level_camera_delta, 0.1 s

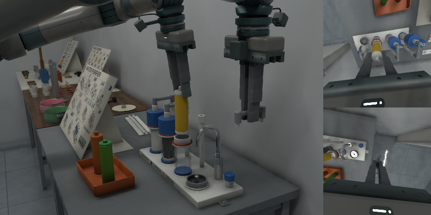R 180 216 681, 0 100 0, 44 0 -90, 10. L 48 207 890, 12 99 6, -43 0 90, 36. Base. Camera 468, -1 27 96, 100 4 0

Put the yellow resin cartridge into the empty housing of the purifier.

R500500500500500500490 L500516501500500500493 B500500500
